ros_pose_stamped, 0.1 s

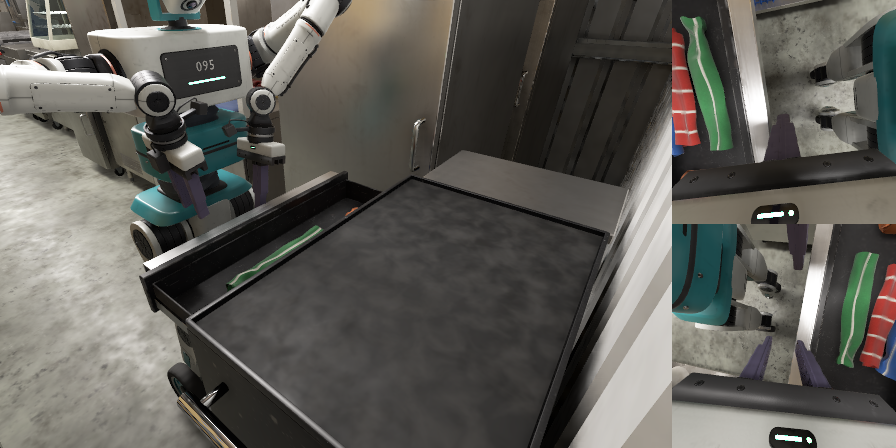R 273 -170 988, -15 19 -97, 99 0 -15, 44. L 271 12 913, 5 -19 -98, -100 0 -5, 0. Base. Camera 950 -537 1382, -52 67 -53, 79 62 0
right_pose: {position: {x: 0.2733, y: -0.1696, z: 0.9884}, orientation: {x: -0.707, y: -0.696, z: -0.014, w: 0.122}}
right_gripper: {position: 0.0441}
left_pose: {position: {x: 0.2712, y: 0.0119, z: 0.9128}, orientation: {x: 0.701, y: -0.707, z: 0.086, w: 0.048}}
left_gripper: {position: 0.0000}
base: {forward: 0.0000, left: 0.0000, turn_left: 0.000}

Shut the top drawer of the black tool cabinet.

right_pose: {position: {x: 0.2732, y: -0.1696, z: 0.9884}, orientation: {x: -0.707, y: -0.696, z: -0.014, w: 0.122}}
left_pose: {position: {x: 0.2737, y: 0.0119, z: 0.9128}, orientation: {x: 0.701, y: -0.707, z: 0.086, w: 0.048}}
base: {forward: 0.0002, left: 0.0000, turn_left: 0.000}
